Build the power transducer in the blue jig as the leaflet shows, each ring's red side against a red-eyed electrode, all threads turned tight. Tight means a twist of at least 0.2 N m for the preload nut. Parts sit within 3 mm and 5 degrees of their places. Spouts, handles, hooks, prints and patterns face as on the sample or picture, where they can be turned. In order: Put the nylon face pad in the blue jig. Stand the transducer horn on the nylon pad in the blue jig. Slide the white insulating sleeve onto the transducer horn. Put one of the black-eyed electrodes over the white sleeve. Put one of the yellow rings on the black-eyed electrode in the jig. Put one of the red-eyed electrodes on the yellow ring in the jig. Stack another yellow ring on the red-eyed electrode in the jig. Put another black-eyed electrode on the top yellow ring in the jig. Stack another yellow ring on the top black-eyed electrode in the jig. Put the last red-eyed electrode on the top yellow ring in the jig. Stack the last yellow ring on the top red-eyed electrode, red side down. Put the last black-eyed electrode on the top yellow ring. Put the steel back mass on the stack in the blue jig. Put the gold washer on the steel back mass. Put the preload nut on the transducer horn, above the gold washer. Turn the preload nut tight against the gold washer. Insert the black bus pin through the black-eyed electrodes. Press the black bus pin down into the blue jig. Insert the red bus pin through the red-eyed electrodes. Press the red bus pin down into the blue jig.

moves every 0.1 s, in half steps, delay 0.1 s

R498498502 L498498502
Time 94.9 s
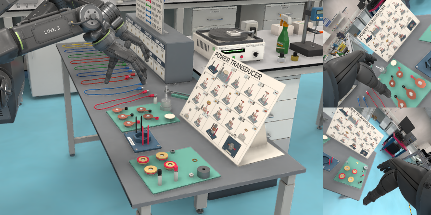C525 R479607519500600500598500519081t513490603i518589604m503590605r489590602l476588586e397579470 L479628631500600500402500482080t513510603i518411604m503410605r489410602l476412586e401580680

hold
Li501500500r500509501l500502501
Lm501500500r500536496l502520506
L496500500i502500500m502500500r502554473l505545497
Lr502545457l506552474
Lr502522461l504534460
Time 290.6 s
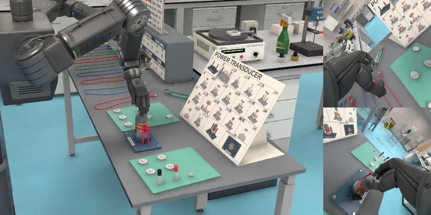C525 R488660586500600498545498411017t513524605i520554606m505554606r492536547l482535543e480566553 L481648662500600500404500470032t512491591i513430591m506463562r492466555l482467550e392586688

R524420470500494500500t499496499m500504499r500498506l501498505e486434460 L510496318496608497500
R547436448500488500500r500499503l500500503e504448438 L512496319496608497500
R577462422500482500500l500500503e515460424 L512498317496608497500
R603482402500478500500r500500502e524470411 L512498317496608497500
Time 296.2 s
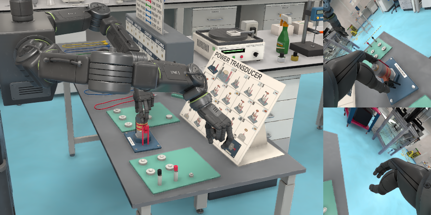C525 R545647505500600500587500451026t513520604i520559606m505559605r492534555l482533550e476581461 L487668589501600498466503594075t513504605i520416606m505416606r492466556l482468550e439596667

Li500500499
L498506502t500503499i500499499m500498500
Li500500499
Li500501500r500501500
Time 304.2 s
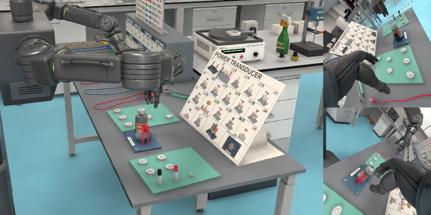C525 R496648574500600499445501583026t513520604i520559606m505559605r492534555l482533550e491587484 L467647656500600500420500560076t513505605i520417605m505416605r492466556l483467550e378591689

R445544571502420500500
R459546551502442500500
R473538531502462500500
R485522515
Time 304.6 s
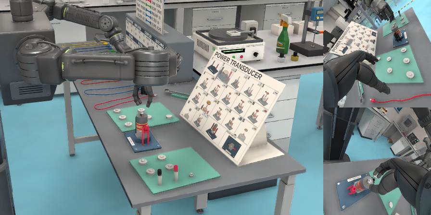C525 R489654585500600500416500554026t513520604i520559606m505559605r492534555l482533550e497592502 L467647657500600500420500560076t513505605i520417605m505416605r492466556l483467550e378591689

hold
hold
hold
hold
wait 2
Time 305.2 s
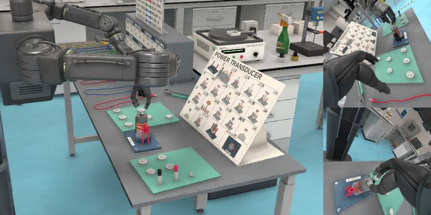C525 R487656586500600500413500549026t513520604i520559606m505559605r492534555l482533550e497594506 L467647656500600500420501560076t513505605i520417605m505416605r492466556l483467550e378591689

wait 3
R501500496
R501500494 L499498494
hold
R499500494
hold
hold
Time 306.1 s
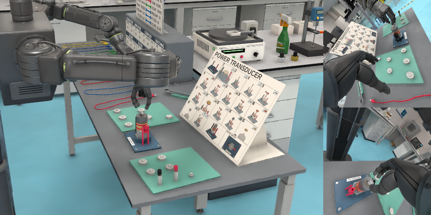C525 R488656586500600500413500549026t513520604i520559606m505559605r492534555l482533550e497594506 L467647656500600500420500560076t513505605i520417605m505416605r492466556l483467550e378591689

hold
R498500498500502500500
R498502498500506500500
R499508496500516500500
R499518496502526502500
R499528496502532502500
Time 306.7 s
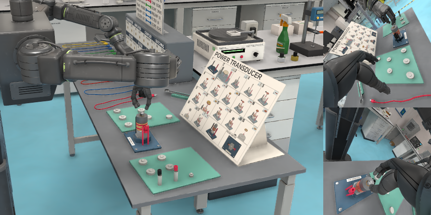C525 R488657585500600500415500553026t513520604i520559606m505559605r492534555l482533550e497595504 L467647656500600500420501560076t513505605i520417605m505416605r492466556l483467550e378591689

R499534496502534502500
R499528496502528500500e497508483
R497520495502520500500e498500487
R496510497502512500500e499496494
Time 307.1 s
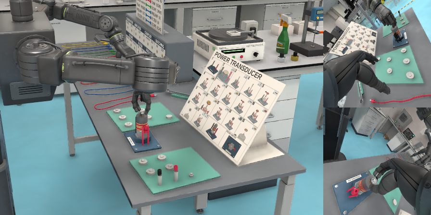C525 R488661585499600501424499565026t513520604i520559606m505559605r492534555l482533550e497596502 L467647656500600500420501560076t513505605i520417605m505416605r492466556l483467550e378591689

Re499500496
R498500498
hold
hold
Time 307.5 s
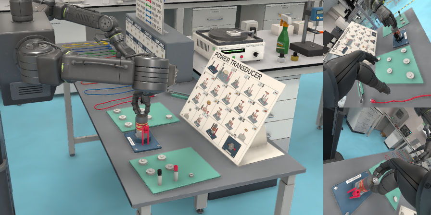C525 R487662585499600501428498569026t513520604i520559606m505559605r492534555l482533550e497596501 L467647656501600500420501560076t513505605i520417605m505416605r492466556l483467550e378591689

hold
Rt500502500i500496499m500498500
Rt500504500i500494499m500496500
Ri500494500m500496500
Rt500504500m500495500
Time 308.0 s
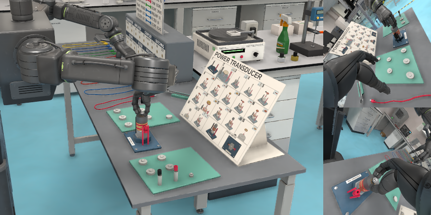C525 R488663585499600501428498569023t513521604i520556605m505557605r492534555l482533550e497596501 L467647656500600500420500560076t513505605i520417605m505416605r492466556l483467550e379591689

Rt500503500i500496500m500495500
Rt500503500i500495500
Rt500503500i500495500m501495500
Rt500503500i500495500m501500500
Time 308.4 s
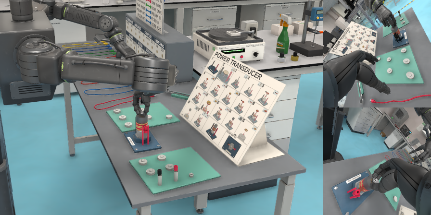C525 R488663585499600501428498569013t513525604i520550605m505552605r492534555l482533550e497596501 L467647656500600500420501560076t513505605i520417605m505416605r492466556l483467550e379591689

Rt500504500i500494500m500501500
Rt500503499i499498499m500497499
Rt501508498i499496498m499494498r500500498l500501499
Rm500495498l500500498
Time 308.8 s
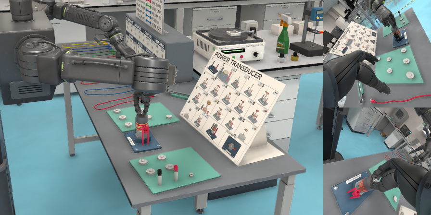C525 R487662585499600501428498569010t513527605i521547606m505552606r492534555l482533550e497596501 L467647656501600500420501560076t513505605i520417605m505416605r492466556l483467550e379591689

R500500498500504500500t501508497m500495498r500500497
R498498498500518500500t501509497i499495498m500495498l501500498
R498498498500538500500t500509497r500500498l501500498
R498500498500568498500r500500498e493460472
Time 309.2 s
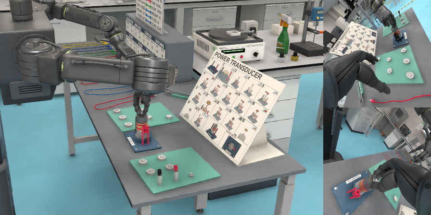C525 R488663585499600501429498571009t513528604i520547605m506551605r492534552l482533548e497596500 L467647656500600500420501560076t513505605i520417605m505416605r492466556l483467550e379591689

R500500498500596498500r500500498l500500498
R500498498500606498500
R496498497502600502500t501510497i498495498m499494497r500500498l500500498e492428498
R492498498504590503500t502512496m499493497r500500498e495492483
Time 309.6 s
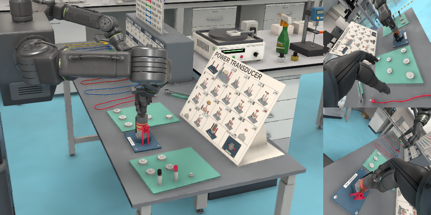C525 R488663585501600500465500594008t513528604i521547605m506551605r492534550l482533545e496587497 L467647656501600500420501560076t513505605i520417605m505416605r492466556l483467550e378592689

R494500499504592503500t502513496i498494498l500501498e498556467
R498500500502610500500r500501498
R502498500502630498500t502512496m500493497
R504496501505642497500m500492497l500501499e511574539
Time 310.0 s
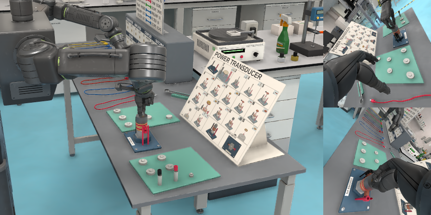C525 R487663585500600499514501599008t512529604i520546605m505551605r492534548l482534543e495589494 L467647656500600500420500560076t513505605i520417605m505416605r492466556l483467550e379591689

R504498501505648497500e515534587
R502498502505648497500r499501499e518468636 Le504496499
R502498502501648496500e500388692
R502498498499648494500e472344719
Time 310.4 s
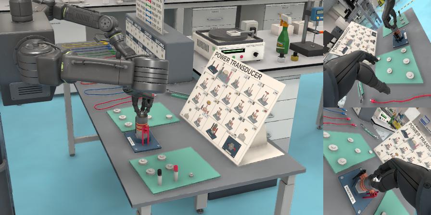C525 R487663586499600500578501563008t513529604i520547605m505551605r492535547l482535543e497596503 L467647656500600500420500560076t513505605i520417605m505416605r492466556l483467550e379591689

R505496495497650493500e445348713
R505496493495650493500e428382687 L498498500500500500500
R505494493497650495500e427422653 L498498498
R504494493497650495500e432452623
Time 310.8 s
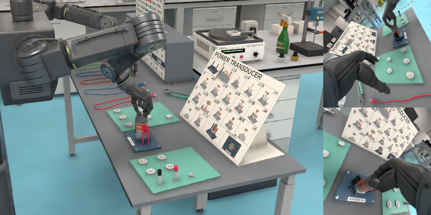C525 R488663586500600500600500491008t512529604i520546605m505551605r491535547l482535543e492574534 L467647656500600500420500560076t513505605i520417605m505416605r492466556l483467550e379591689

R501496494498640498500e444474595
R498496498498618498500e458488569
R496496499500588500500e471496545
R496496499500554500500
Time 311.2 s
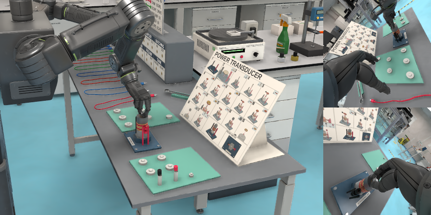C525 R488663585501600499566499425008t512528604i520546605m505551605r491535547l482535543e483568550 L467647656500600500420500560076t513505605i520417605m505416605r492466556l483467550e379591689

Rt502511496i499496498m500494497r500501500
Rt501508498i499497499m500495498
hold
Rt502508498m500494498
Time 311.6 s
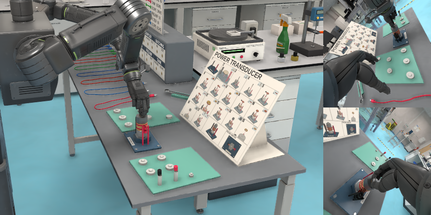C525 R488663586500600499547498412009t512528604i519547605m505551605r491536547l482535543e481568553 L467647656500600500420500560076t513505605i520417605m505416605r492466556l483467550e379591689

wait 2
R499494496t502507498m499495498
R499492496t501503499i500499499m500498499
R499488496t500499500i500501500m500501500
R498486498t500499500
Rt500498500i500502500m500502500
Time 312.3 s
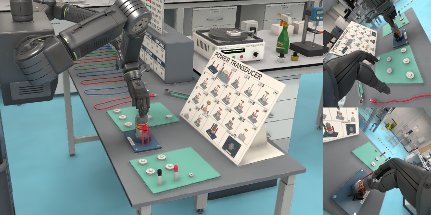C525 R488662586501600499547498412010t512527604i520547605m506552606r491536547l482535543e481567553 L467647656500600500420500560076t513505605i520417605m505416605r492466556l483467550e379591689

Rt500495500i500508500m500505500r500500501l500500501
Rt500490500i500513500m500509499r500497503l500499504
Rt501487500i500516500m500512499r500499504
Rt501490500m500509500r500498504
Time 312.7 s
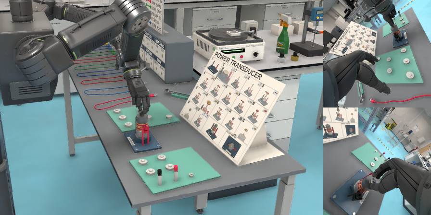C525 R488661586500600498547498412020t512523604i519554605m506557606r491535548l482534544e481567553 L467647656500600500420500560076t513505605i520417605m505416605r492466556l483467550e379591689

Rr500500505l501498503
Rl501499503
Rr500500501l500500501
Rt500497501i500504501m499497498l500501500
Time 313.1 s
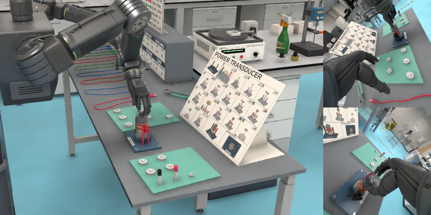C525 R488661586500600498547498412040t513513604i520565605m506565605r492534554l482532548e481567553 L467647656500600500420500560076t513505605i520417605m505416605r492466556l483467550e379591689

Rt500491501i498512501m499483489l500501500
Rt500483500i496519500m499476476r500500501
Rt500480499i495519498m500476465r500500502l500500501
Ri495512497m501487469
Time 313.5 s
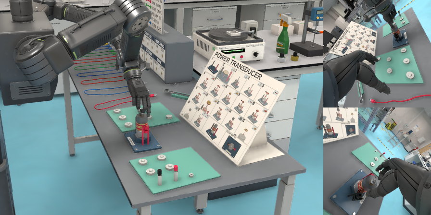C525 R488661586500600498547498412049t513501605i517580606m504545589r492534554l482533549e481567553 L467647656500600500420500560076t513505605i520417605m505416605r492466556l483467550e379591689

Rm501495481l500500501
Rt500497499i498502499
Rm500500497l501500501
hold
hold
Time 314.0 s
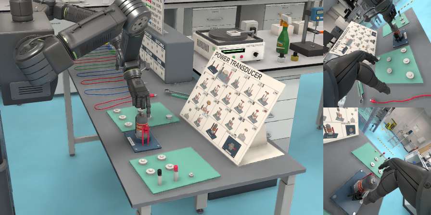C525 R488661586500600498547498412061t513490603i513589604m505537563r492534555l482533550e481567553 L467647656500600500420500560076t513505605i520417605m505416605r492466556l483467550e379591689

hold
R499498496500490500500t500504501i500496501
R499498496500478500500t500512502i500488502
R499498496500462500500t500517501i500483501e506498489
R498498498500450498500i500485501e514504480
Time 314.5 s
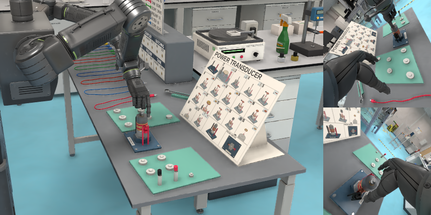C525 R488661586500600498552498415051t513496604i513582605m505537562r492534555l482533550e481566552 L467647656500600500420500560076t513505605i520417605m505416605r492466556l483467550e379591689

R498500498500440498500t500511500i500488500e520508473
R498500498500436500500t500511500i500488500e522510470
R498502498500434500500t500515500i500488500
R498500498500434500500i500489500e514498472
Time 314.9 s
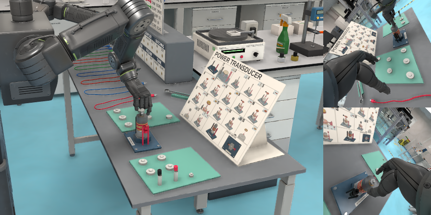C525 R488661585501600498576498435026t513512605i513565605m505537562r492534555l482533550e483567549 L467647656500600500420500560076t513505605i520417605m505416605r492466556l483467550e379591689

R496500497502434498500t500509500i500495500
R496500497502434498500t500502500i500496500
R496500497500434500500i500499500
R498502498500434500500t500503499i500493499m500500499
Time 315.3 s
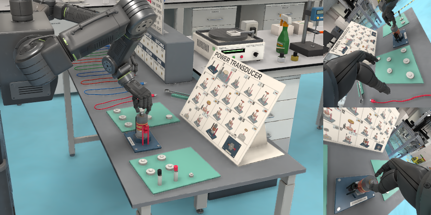C525 R488661586502600500594498465013t513522605i513557606m505537562r492534555l482533550e485566544 L467647656500600500420500560076t513505605i520417605m505416605r492466556l483467550e379591689

R498502498500434500500t500502500i500499500m500499500e513494464
R498502498500436500500t500505499i500495499m500500499e522506451
R496500497500434500500t500500501i500502500m500500501e531522435
R497500495500434500500e536532424
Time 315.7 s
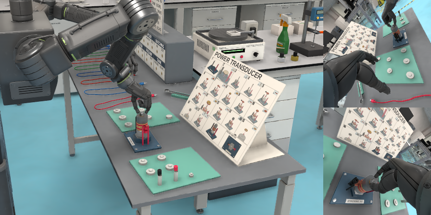C525 R488662586502600500600498504007t513525604i513553605m505536562r492534555l482533550e488565537 L467647656500600500420500560076t513505605i520417605m505416605r492466556l483467550e379591689

R499500496502434498500t500499500
R499502496502434498500
R499502496502436498500e520518431
R496500497500434500500e523530417
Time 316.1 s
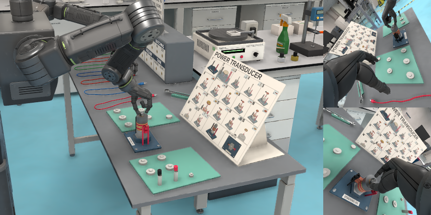C525 R488662586502600501594498535010t513524604i513555605m505537563r492534555l482533550e491568528 L467647656500600500420500560076t513505605i520417605m505416605r492466556l483467550e379591689

R498500498500434500500e522542409
R499502496500436500500e519548408
R499500496502446498500e515546417
R499500496502458498500e509542435
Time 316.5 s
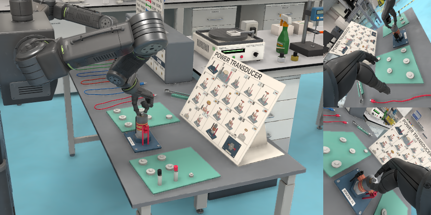C525 R488662586502600501576498565010t513524604i513555605m505537563r492534555l482533550e494573516 L467647656500600500420500560076t513505605i520417605m505416605r492466556l483467550e379591689

R499502496502472498500e505536456
R500506498e504532472
R500508498500494500500e506530479
R498506498e505528487
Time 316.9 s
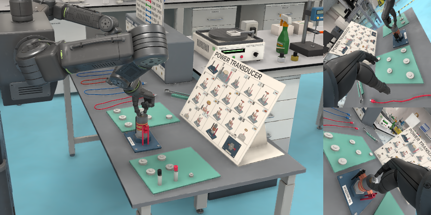C525 R488663585502600502566497575010t513524604i513555605m505537563r492534555l482533550e496578507 L467647656500600500420500560076t513505605i520417605m505416605r492466556l483467550e379591689

R498504498
hold
hold
Rt500499501
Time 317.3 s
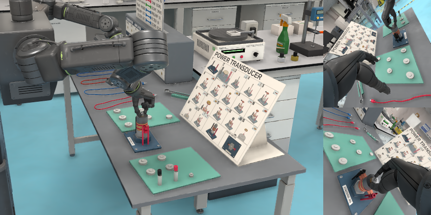C525 R488663585502600502565497576009t513524604i513555605m505537563r492534555l482533550e496582506 L467647656500600500420500560076t513505605i520417605m505416605r492466556l483467550e379591689

Rt500498501
hold
hold
R498500498500494500500
R498498498500488500500t499498500
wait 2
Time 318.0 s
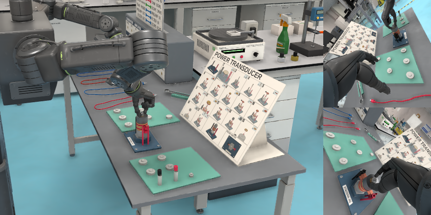C525 R488663586502600502563497577009t513524604i513555605m505537563r492534555l482533550e496581505 L467647656500600500420500560076t513505605i520417605m505416605r492466556l483467550e379591689

Rt499498501
hold
R498498498t500500501
hold
Rt501505499i500498500
Rt501509499i500496500
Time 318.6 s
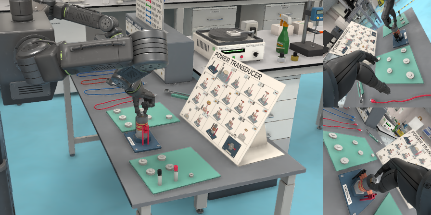C525 R488663586502600502561497579011t512522605i513555605m505537563r492534555l482533550e496581505 L467647656500600500420500560076t513505605i520417605m505416605r492466556l483467550e379591689

Rt501504499
Ri500496500 L498498498
Rt501508498i501496499m500500499
Rt501511497i501493497m500500498r500500499l500500499
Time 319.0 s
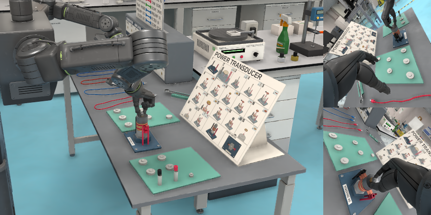C525 R488663586502600502561497579006t513526605i513552605m505537563r492534555l482533550e496581505 L467647656500600500420500560076t513505605i520417605m505416605r492466556l483467550e379591689

Rt501512497i501492497r500500498l500500498
Rt501512496i501491497m500500497
R498498498t501513496i502490497r500500498l500500498
Rt501513496i502488496m500500498r500501498
Rt501514496i502487496m500500498
Rt501515495i502486495l500500499
Rt501517494i502485494r500500499
hold
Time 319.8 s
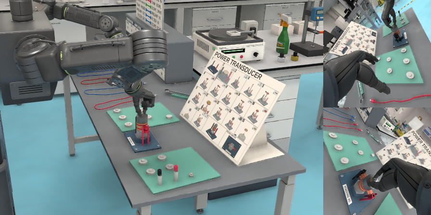C525 R488663586502600502561497579003t513528604i513551605m505537558r492535552l482533547e496581505 L467647656500600500420500560076t513505605i520417605m505416605r492466556l483467550e379591689

Rt502519493i503483493m500500499r500500499l500500499
R498498498502502500500t502520492
R498498498500512500500t503521491i504482492r500501499
R498498498500530500500t503522491i504481492m500500499
R498498498500554500500t503523490i502479490r500500499l500501499
R498500500500574500500i495479489m500500499e507522558
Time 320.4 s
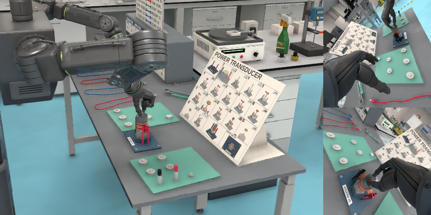C525 R488663585502600502565497576001t511530604i523549605m505537557r492535550l482533546e496582505 L467647656500600500420500560076t513505605i520417605m505416605r492466556l483467550e379591689

R498498500500576498500t510521491i493478488m500500499r500500499e505506568
R498500498500564498500t515522490i500477488e501490567
R498500498500542498500t516525488m500500499
Rt508522491i502480490l501500499
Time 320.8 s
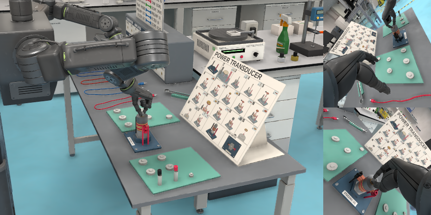C525 R488662586503600502588497547000t507533602i515547604m505537556r492535549l482534545e497583514 L467647656500600500420500560076t513505605i520417605m505416605r492466556l483467550e379591689

R499506496t507522490i503479489r500500499
Rt505523489i503477488
Rt506523489i504475487
Rt507524488i505474486m500500499
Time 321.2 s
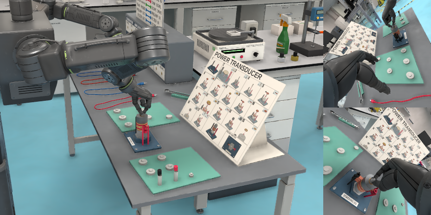C525 R488662585503600502592496538000t508534602i514548604m505537555r492535549l482534544e497582517 L467647656500600500420500560076t513505605i520417605m505416605r492466556l483467550e379591689

Rt507526487i505473485
Rt507527486i505473484m500501499
Rt508529485i506472483r500501499
Rt510530483i506472482l500501499
Rt510531482i506471481m500500499
hold
Rt510532481i506470480
hold
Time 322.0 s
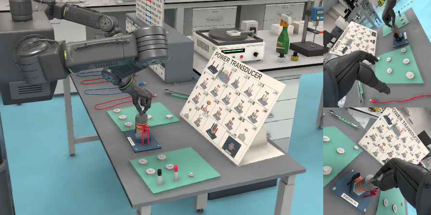C525 R488662585503600501592496538000t507534603i514547604m505538553r492536548l482535543e497582517 L467647656500600500420500560076t513505605i520417605m505416605r492466556l483467550e379591689

Rt510531482r499500499
Rt508521490i504479488m500500502r500499501l500499501
Rt506501499i500498498m500500504r500498503l500499503
Rt505485502i498512501m500498507r500498507l501498506
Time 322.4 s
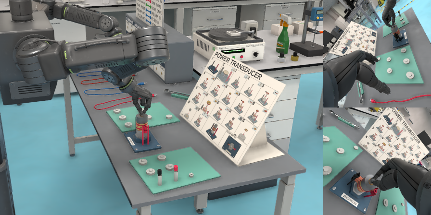C525 R488662585503600501592496538000t507534603i514547604m505538553r491536548l482535543e497582517 L467647656500600500420500560076t513505605i520417605m505416605r492466556l483467550e379591689

Rt506483502i499515501m500499507
Rt506480502i498516502l500499503
Rt506480502i499508501r500500502l500500502
Rt506481501i500501500m500500501
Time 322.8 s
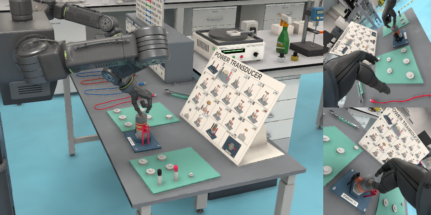C525 R488662585503600501592497538015t512522604i512562605m506536561r492534554l482533549e497582517 L467647656500600500420500560076t513505605i520417605m505416605r492466556l483467550e379591689

R498498498t500497501
R496490497t498504500e497484504
R497484495t498507500i500499500e495474503
R496484497t499505500
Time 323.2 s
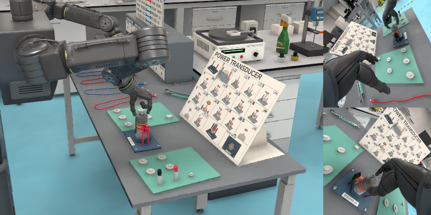C525 R488662586503600501592497538023t514513605i513561605m506536562r492534555l482533550e497582517 L467647656500600500420500560076t513505605i520417605m505416605r492466556l483467550e379591689

hold
hold
hold
hold
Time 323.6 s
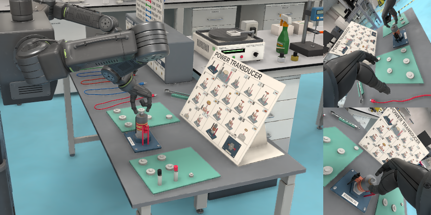C525 R488661585503600501592497538018t513518605i513561605m506536562r492534555l482533550e496579518 L467647656500600500420500560076t513505605i520417605m505416605r492466556l483467550e379591689

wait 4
R498500498500480500500t500504500i500495500
R498500498500456500500t500509498i501491498l500500499
R499504496500418500500t500501500i500498500l500499500
R499506496500388502500t500506499i500494499e496508399
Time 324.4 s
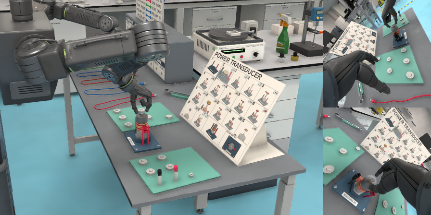C525 R488661586503600501587497550010t513523604i513555604m506536562r492534555l482533550e496578514 L467647656500600500420500560076t513505605i520417605m505416605r492466556l483467550e379591689

R499510496500368502500t501516495i502484495m500500498r500500498l500500499e493516393
R501510496502362500500t500503500i500497500m500501500r500501500l500501500e491510413
R500506498504376501500t499495501i499505501r500500501e491490453
R500506498506400499500t499490502i499509502l500500501e493472496
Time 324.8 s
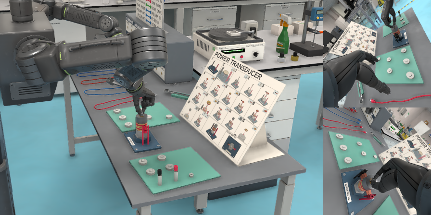C525 R488662585501600500546500589000t514530602i513549603m506536561r492534554l482533549e495579502 L467647656500600500420500560076t513505605i520417605m505416605r492466556l483467550e379591689

R502506500506436499500t499491502i499509502
Rt500497501i500506502
Ri500501500
Rt500502500i500498500
